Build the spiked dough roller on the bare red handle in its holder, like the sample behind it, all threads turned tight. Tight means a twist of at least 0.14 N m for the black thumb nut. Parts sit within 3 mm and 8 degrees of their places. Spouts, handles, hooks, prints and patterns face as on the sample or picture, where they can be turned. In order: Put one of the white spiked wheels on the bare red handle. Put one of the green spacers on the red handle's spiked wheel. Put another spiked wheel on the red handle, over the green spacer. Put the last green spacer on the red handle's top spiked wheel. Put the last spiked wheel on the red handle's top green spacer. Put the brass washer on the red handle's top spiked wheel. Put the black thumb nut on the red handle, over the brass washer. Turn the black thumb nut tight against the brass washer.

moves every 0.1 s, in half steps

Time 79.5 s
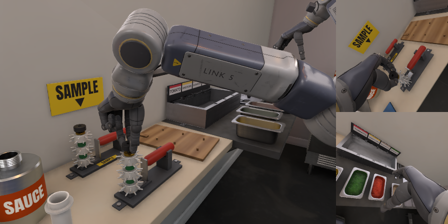C517 R626511485500600500439500579096t515488623i521606624m504606625r487607622l472604602e638506406 L481553357500600500546500411021t516471624i523436625m506435626r490458557l478458551e565521324

L504498500500518500500t500501500i500499500m500499500r500501500
Lt500502500i500498500m500498500
Lt500503500i500497500m500496500
Lt500504500i500495500m500495500r500500501l500500501
Lt499506500i500493500m500494500r500500504
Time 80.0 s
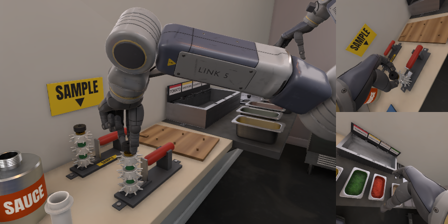C517 R626511485500600500439500579096t515488623i521606624m504606625r487607622l472604602e638506406 L481553357500600500543500410030t516476624i523431625m506430626r491459557l478459552e563519325

Lr500501504l501502505
Lt499503500r500500506l500501503
L504498500500496500500l501503504
L504498500500474500500r499499503l501502503e516512478
L504498498500448500500r499500502l501501503
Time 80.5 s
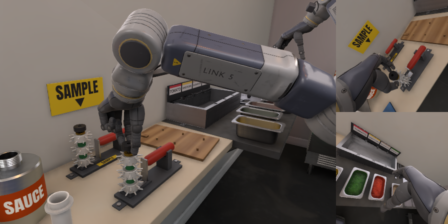C517 R626511485500600500439500579096t515488623i521606624m504606625r487607622l472604602e638506406 L481553357500600500555500416038t515480624i524427625m506426626r490459564l479462557e565521323

L504498500500424500500r500500502
L504496502500410500500
L504496502500406502500r500500501l500500501
L502498502500404502500
L502498504500402500500
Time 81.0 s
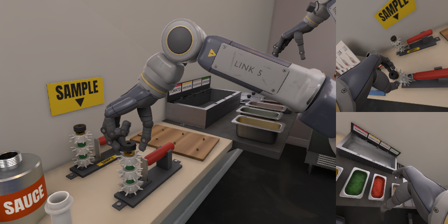C517 R626511485500600500439500579096t515488623i521606624m504606625r487607622l472604602e638505406 L481553357500600500599500485038t515480624i523427625m506426626r490460566l479462559e572528317

L502498504500400500500e475488529
L502498502500400500500
L500496500500400500500
L500496500500398500500e452472575
L502498500500400500500t500497500i500503500m501504500
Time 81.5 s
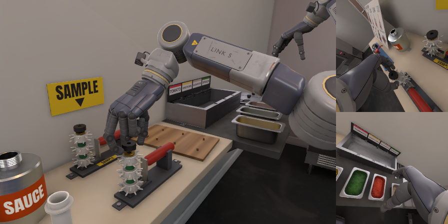C517 R626511485500600500439500579096t515488623i521606624m504606625r487607622l472604602e638506406 L481553358500600500571500571038t515480624i523427625m506426626r490460566l479462559e563524330

L502496500500416498500t500495500i500505500m501505500
L504496500500436498500i500505500m500506500
L504498498498460500500t499496500i500505500m500506500
L504498498498482500500t499496500i500505500m500505500
L504498500500502500500m500501499
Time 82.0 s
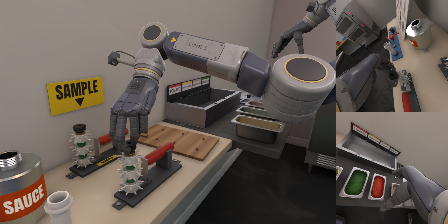C517 R626511485500600500439500579096t515488623i521606624m504606625r487607622l472604602e638506406 L480553358500600499536500593024t515473624i524434626m507433626r490460566l479462559e556519344

L504498502502520500500t500501500i500501500m500502499
L504500500500544500500t501494499i500503499m500506498r500500499l500499500e515514456
L506498500500566500500t501488497i499506498m499509498r500500497l501499498
L506498500500586500500t500487497i499507498m499507498
L504498500500598500500t500486496i499508498m499508497r500500497l501500497e542526423
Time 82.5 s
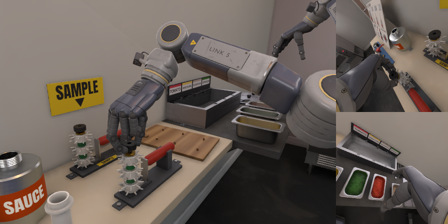C517 R626511485500600500439500579096t515488623i521606624m504606625r487607622l472604602e638506406 L481553358500600499581500559022t516472624i523435625m506435626r490460564l479461557e562524331

L504498500502604500500t500484496i499509498m500509497r500500497
L506498500502606500500t500482494i499510497m500510496l500500498
L504498500500604500500t500481494r500500497l500500498e531510459
L504498500500602500500t500483494l500500498e519494470
L504498498502600500500t500484495r500499497l500499498
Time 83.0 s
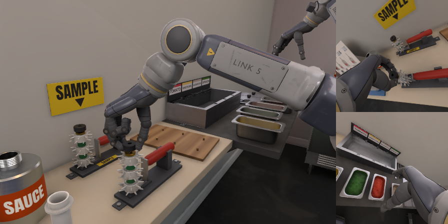C517 R626511485500600500439500579096t515488623i521606624m504606625r487607622l472604602e638505406 L481553358500600499597499476021t515471624i524436625m506435625r490460560l479461554e571527316

L502498498502598500500
L502498498502590500500t500482495r500499497l500499498e474472521
L502498500500580502500m500509497
L502496500500556502500t500491498i499504499m500504499r500500499
L504496500500528500500t500501500i500499500m499500500r500500501l500500501
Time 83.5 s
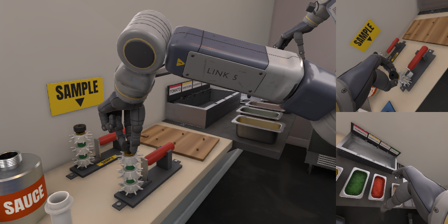C517 R626511485500600500439500579096t515488623i521606624m504606625r487607622l472604602e638506406 L481553358500600500554500416021t515472624i524436625m506435625r490459557l478459552e566521321

L504498498500510500500t500502500i500498500m500499500
Lt500503500i500497500m500497500
Lt500503500i500497500m500496500
Lt500506500i500494500m500493500r500500502l500500502
Lt500504500i500494500r500500504l500500503
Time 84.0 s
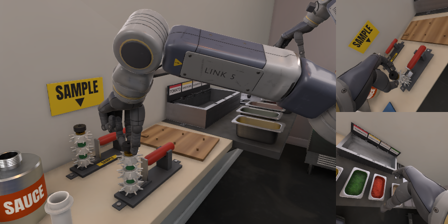C517 R626511485500600500439500579096t515488623i521606624m504606625r487607622l472604602e638506406 L481553357500600500550500414033t515478624i524430625m506429626r490459559l478459554e565520322

Lt500503500l500500503
Lr500500504
L504496500500484500500r500500502l500500502
L504496500500460500500r500500502
L504498500500436500500r500500502l500500502
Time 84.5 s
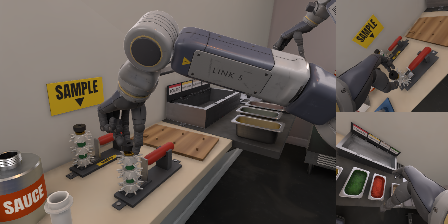C517 R626511485500600500439500579096t515488623i521606624m504606625r487607622l472604602e638506406 L481553357500600500567500426038t515480624i524427625m506427626r490459564l478459557e567522320

L504498500500418500500e529520469
L504498502500408500500
L502498502500406500500r500501501l501501502
L502498504500404500500
L502498504500404500500l501501501
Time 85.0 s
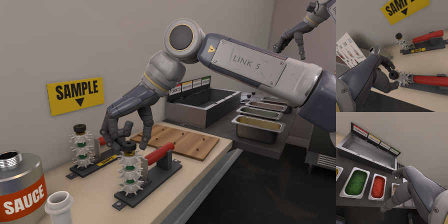C517 R626511485500600500439500579096t515488623i521606624m504606625r487607622l472604602e638505406 L481553358501600500600499502038t515480624i524427625m506427626r490460566l479460560e571526316

L502498502500404500500e467484539
L500496500500404500500
L500496498498404500500
L502498500498406500500t500499500m501501500e456472579
L502498500500416500500t500495500i500504500m501505500
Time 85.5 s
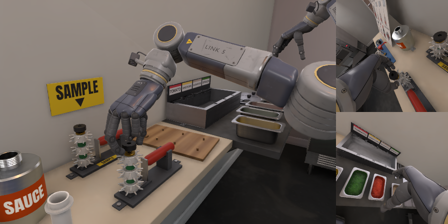C517 R626511485500600500439500579096t515488623i521606624m504606625r487607622l472604602e638506406 L481553358500600500568500573038t515480624i524427625m506427626r490460566l479461560e561521331

L504496500500430500500
L504496500500452500500t500496500i500504500m500506500
L504498500500476500500t500496500i500504500m500506500
L504498500500498500500t500496500i500504500
L504498500500516500500i500504500m500500499
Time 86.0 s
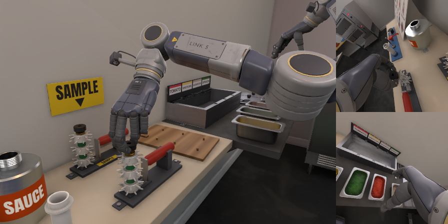C517 R626511485500600500439500579096t515488623i521606624m504606625r487607622l472604602e638506406 L481553358500600500539500592025t516473624i524433625m507434626r490460566l479461560e557517342

L504498500500538500500t500497499i500501499m499504498
L504498500500558500500t500491498i499503499m499507498r500500498l500500498e521516444
L504500500500578500500t500487496i499506498m500509497r500500497
L504498500500594500500m500507498l501500497
L506498500502602500500t499487496i499508498m500508497r500500497e544522427
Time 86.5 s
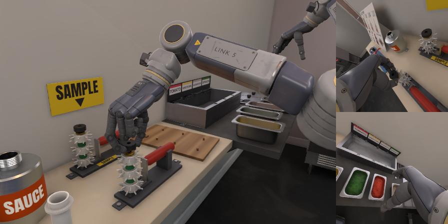C517 R626511485500600500439500579096t515488623i521606624m504606625r487607622l472604602e638506406 L481553358500600499588500547022t516471624i524433625m506435625r490460563l479461557e564523326

L506498500502604500500t499485496i499509498m500509497r500500497l501500498
L504498500500604500500t500484495i499510498m500510496l500500498
L504498500500602500500t500483495r500500497l500500498e523504469
L504498500502598500500l500500498e510488480
L504498500502596500500r500500497l500499498
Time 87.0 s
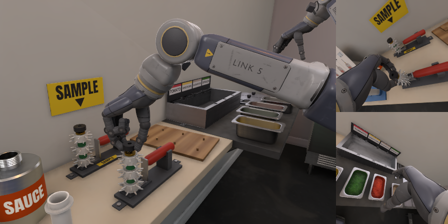C517 R626511485500600500439500579096t515488623i521606624m504606625r487607622l472604602e638506406 L481553357500600499590499456021t515471624i524435625m506435625r491460559l479460554e572524314

L502498500502592500500
L502498500500582500500r499499498l500499498
L504498500500564502500t501489497i499505498m500506498r500499499l500500499
L504498500500538502500t500498500i500501500m500501500r500500501l500500501
L504498500500516500500t500501500i500499500m500499500
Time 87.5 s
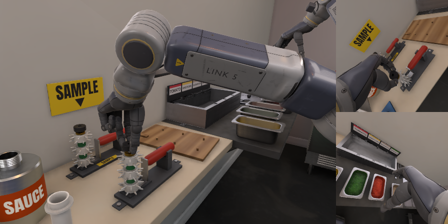C517 R626511485500600500439500579096t515488623i521606624m504606625r487607622l472604602e638506406 L481553357500600500552500414023t515473624i524434625m507435625r491460558l478460553e566520321

Lt500502500i500497500m500497500
L504498500t500503500i500496500m500496500
Lt500506500i500494500m500492500r500500501l500501501
Lr500500503l500500502
Lm500496500r500500504l500500502
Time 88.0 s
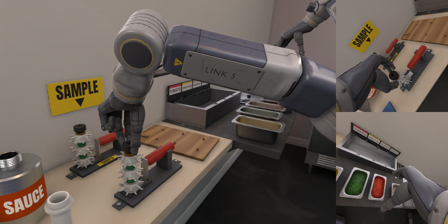C517 R626511485500600500439500579096t515488623i521606624m504606625r487607622l472604602e638506406 L481553357500600500551500414036t515479624i524428625m506427625r491460561l478460555e565519321

Lr500501503l500500502
L504498500500490500500r500500502
L504498500500468500500r500500502l500500502e518510478
L504498500500442500500
L504496500500422500500r499499503l501501503
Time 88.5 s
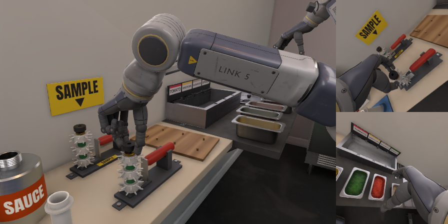C517 R626511485500600500439500579096t515488623i521606624m504606625r487607622l472604602e638505406 L481553357501600500575499434038t515480624i524427625m506427625r491460564l478460558e569522317

L504496502500412502500
L502496502500408502500
L502498502500406500500e492492506
L502498502500406500500
L500498502500406500500
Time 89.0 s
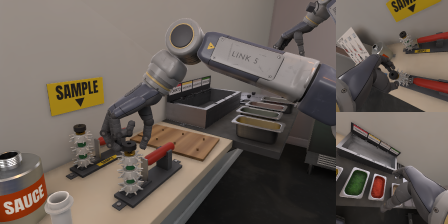C517 R626511485500600500439500579096t515488623i521606624m504606625r487607622l472604602e638505406 L481553358500600499599500514038t515480624i524427625m506427625r490460566l479461560e570523316

L500498502500406500500e459482553
L502498500500406500500
L502496498500406500500
L502496500500412500500t500495500i500505500m500505500e458474581
L502496502500426500500
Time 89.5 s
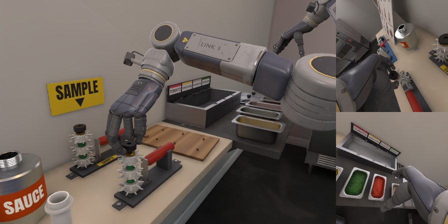C517 R626511485500600500439500579096t515488623i521606624m504606625r487607622l472604602e638506406 L481553358500600500556500583033t515477624i524429625m506429625r490460566l479461560e559518333

L504498500500446500500m500505500
L504498500500468500500t500496500i500505500m500505500
L504498498500490500500t500496500m500501500
L504498500500512500500i500504500
L504500500500532500500i499501500m500503499
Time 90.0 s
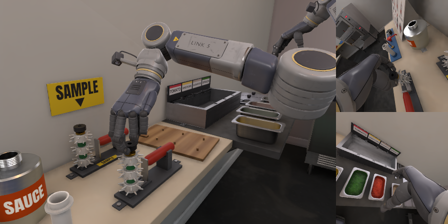C517 R626511485500600500439500579096t515488623i521606624m504606625r487607622l472604602e638506406 L481553358500600500541500591025t515473624i524434626m507431626r490460566l479461560e557516339

L504500500500552500500t500491497i499505498m499507497r500500498l500500498e519512448
L504498500500572500500t501484495i499508497m499510496r500500497
L504498500500590500500t500483494i499509497m500510496l501500497
L504498500500598500500t500483495i499509498m500510497r500500497e544522427
L506498498502600500500r500500497l501499497
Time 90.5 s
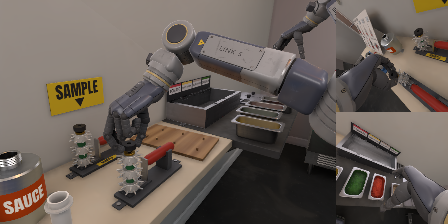C517 R626511485500600500439500579096t515488623i521606624m504606625r487607622l472604602e638505406 L481553358501600499594500534021t516470624i524435625m506434625r490460563l479461556e565521322

L504498498502602500500
L504498500502600500500r500500497l500500498e529510465
L502498500502598500500t499483495m500509497l500500498e516494478
L502498498502594500500r500499497l500500498
L502498498500592502500
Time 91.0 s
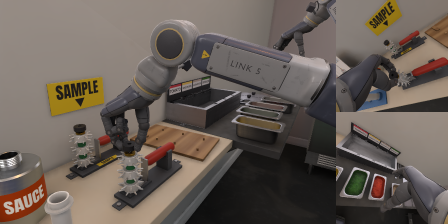C517 R626511485500600500439500579096t515488623i521606624m504606625r487607622l472604602e638506406 L481553358501600500584499447021t516471624i524436625m506434625r490460559l479460553e571522314

L502498498500584502500r500499498l500499498
L504498498500572502500t499487496i499506498m500507498l500499499
L504498500500546502500t500496499i500502499m500502499r500501500l500500501
L504496500500520500500t500501500i500499500m500499500r500500501
Lt500502500i500498500m500498500r500500501l500501501
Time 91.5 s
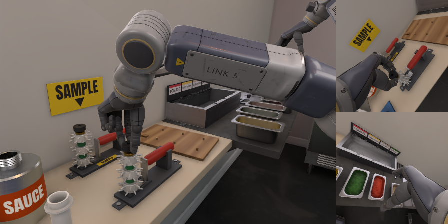C517 R626511485500600500439500579096t515488623i521606624m504606625r487607622l472604602e638506406 L481553357500600500553500415023t516472624i524435625m506433625r490459558l478460553e566519320

Lt500503500i500497500m500497500
Lt500504500i500496500m500496500
Lt499506500i500494500m500494500r500500502l501500502
Li500495500m500496500r500502503l501500503
Lr500501506
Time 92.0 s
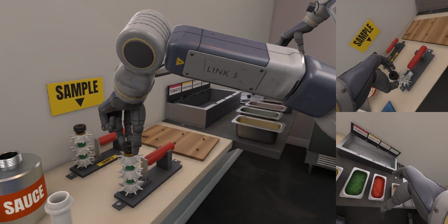C517 R626511485500600500439500579096t515488623i521606624m504606625r487607622l472604602e638506406 L481553357500600500553500415036t516479624i524428625m506427625r490460561l479460555e566519320

L502498500500496500500e502494496
L502498500500476500500l500500502
L502498498500450500500
L504498500500430500500r500499501l500500502
L504498500500418502500r500499501l500500502
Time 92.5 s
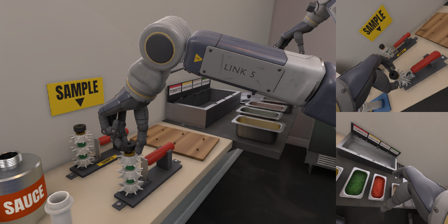C517 R626511485500600500439500579096t515488623i521606624m504606625r487607622l472604602e638506406 L481553357501600500578499437037t515479624i524427625m506427625r490460565l478460558e570521315

L504498502500412502500e512500484
L504498504500410500500
L502496502500410500500
L500498502500408500500l501501501e471486533
L500498502500406500500
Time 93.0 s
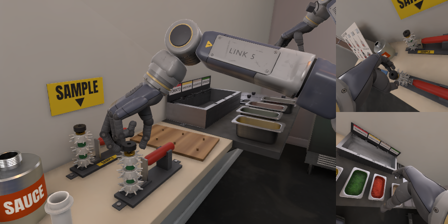C517 R626511485500600500439500579096t515488623i521606624m504606625r487607622l472604602e638506406 L481553358500600500597500524037t515479624i524427625m506427625r490460566l479461560e569520316

L502496500500406500500e455480561
L502498500500406500500
L502498500500406500500t500498500i500502500m500502500e454478585
L502498502500418500500t500496500i500504500m500505500
L502496500500434500500
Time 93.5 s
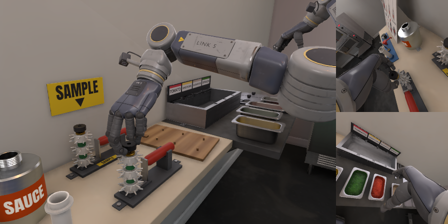C517 R626511485500600500439500579096t515488623i521606624m504606625r487607622l472604602e638506406 L480553358500600500549500587032t515477624i524430625m506430625r490460566l479461560e558515334

L504498500500458500500t500496500i500504500m500505500
L504498500500480500500i500504500m500505500
L504498498500502500500t499497500i500504500
L504498500500520500500t499497500i500504500m500500499
L504500500500542500500t500497500m500499499e513506458
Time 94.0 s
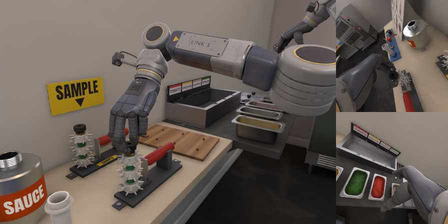C517 R626511485500600500439500579096t515488623i521606624m504606625r487607622l472604602e638506406 L480553358500600500542500591025t515474624i524434625m506434625r490460566l479461560e557514338

L504498500500564500500t500495499i499502499m500504499l500500499
L504498498500582500500t501489497i499506498m500508498r500500497l500500498
L504500498500596500500t500488497l501500497e542520421
L506498500500602500500t500486496i499507498m499507498r500500497
L506498500502604500500t500484495i499508498m499508497r500500497l501500497
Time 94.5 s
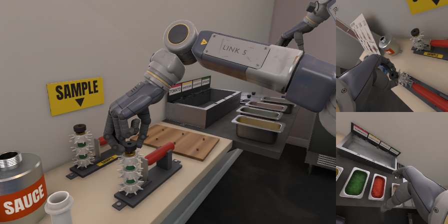C517 R626511485500600500439500579096t515488623i521606624m504606625r487607622l472604602e638506406 L481553358501600499594500535022t516472624i524435625m506435625r490460563l479461557e566518319

L504498500502600500500t500483495m499509497e537514455
L502498498502596500500i499509498r500500497l500500497e525498467
L502498498502592500500r500500497
L502498498502590500500l500500498
L502498498502588502500r499499497l500499498
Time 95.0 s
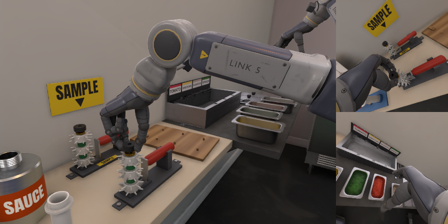C517 R626511485500600500439500579096t515488623i521606624m504606625r487607622l472604602e638506406 L481553358501600499586499449021t516472624i524436625m506435625r491460559l479461554e571520313

L502498498500582502500
L502498498500566502500t500489497i499505498m500506498r500500499
L502498500500540500500t500497500i500501500m500501500r501501501l500501501e477478527
L504498500500516500500t500501500i500499500m500499500
Lt500502500i500498500m500497500r500500501
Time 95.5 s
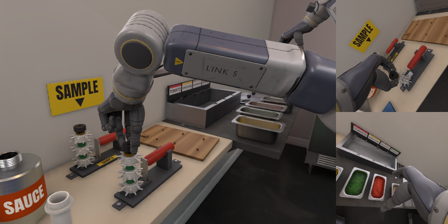C517 R626511485500600500439500579096t515488623i521606624m504606625r487607622l472604602e638506406 L481553357500600500552500414024t516474624i524435625m506434625r491460558l479461553e566517319

Lt500503500i500497500m500496500
Lt500505500i500494500m500494500r500500501l501500501
Lt499505500i500494500m500495500r500500502l501500502
Li500495500r499499504l500499504
Lr499499504
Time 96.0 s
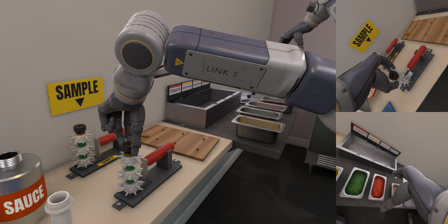C517 R626511485500600500439500579096t515488623i521606624m504606625r487607622l472604602e638506406 L481553357500600500552500414036t516479624i524427625m506427625r490460561l479461556e566517319

L504498500500494500500r500500504l500500503
L502498500500472500500m501499500r500501503
L502498498500446500500r500500502l500500502
L504496498500426500500r500500502
L506496502500416500500
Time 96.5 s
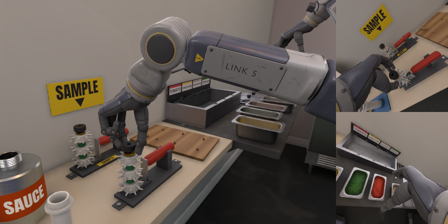C517 R626511485500600500439500579096t515488623i521606624m504606625r487607622l472604602e638506406 L481553357500600500583499445038t515479624i524427625m507426625r490460566l478461559e571520314

L504498504500410500500e510512494
L502498502500406500500
L500498502500406500500
L500498502500406500500
L502498502500406500500e461482549
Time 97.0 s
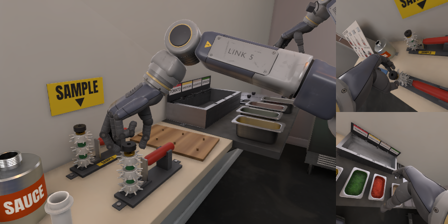C517 R626511485500600500439500579096t515488623i521606624m504606625r487607622l472604602e638506406 L481553358500600500596499527038t515479624i524427625m507426625r490460566l478461559e569521317

L502498500498406500500
L502496500498406500500e454474573
L502498500500408500500t500495500i500505500m500505500e454468581
L502496500500422500500
L504496500500442500500i500505500m500505500
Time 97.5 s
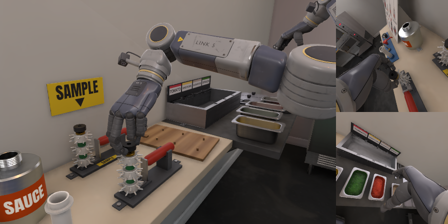C517 R626511485500600500439500579096t515488623i521606624m504606625r487607622l472604602e638506406 L480553358500600500548500588030t515475624i524431625m507430625r490460566l478461559e558514335

L504498500500464500500t500496500i500505500m500505500
Li500505500m500505500
L504498500500508500500t500497500m499500500
L504498500500526500500t500497499i499502499m499502499
L504498500500548498500t500490497i499505498m500506497r500500498l501500498
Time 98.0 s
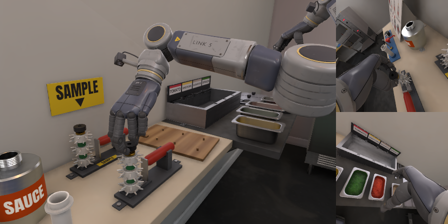C517 R626511485500600500439500579096t515488623i521606624m504606625r487607622l472604602e638506406 L480553358500600500550500587024t516473624i524434625m506433625r490460566l478461559e557514337

L504498500500570500500t500487496i499507498m500508497r500500497e527512433
L504498500500586500500t500490497i499506498m500506498l501500497
L506498498500596500500t500489497i499507498r500500497e544516421
L506498498502602500500t500487497i498508498m500507498r500500497l500500498
L504498500502602500500t500485496i499509498l500500498
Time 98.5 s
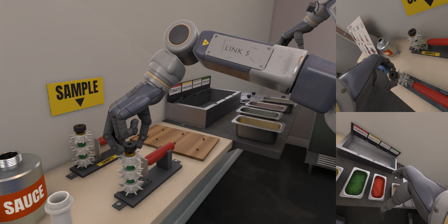C517 R626511485500600500439500579096t515488623i521606624m504606625r487607622l472604602e638506406 L481553358501600499596499528022t516471624i524434625m506434625r490460562l479461556e567518317

L502498500502596500500t500483495m500508497r500500497l500500498e531516465
L504498500502590502500i499510497l500499498e519498474
L504498498500588502500r500500497l500499498
L504498498500590500500l500499498
L502498498500586500500
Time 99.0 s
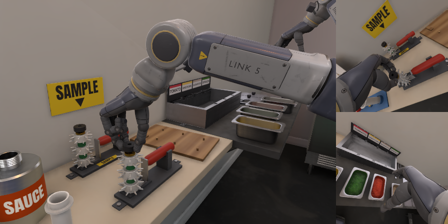C517 R626511485500600500439500579096t515488623i521606624m504606625r487607622l472604602e638506406 L481553357501600500579499439021t516471624i524435625m506434625r491460558l479459552e571520313

L502498498500578502500r499499499l500499498
L502498500500558502500t500491498i499504499m500504499r500499500l500500499
L504496500500532500500t499500500i500501500m500501500r500500501l500500501
L504496500500512500500t500502500i500498500m500498500
Lt500503500i500497500m500497500
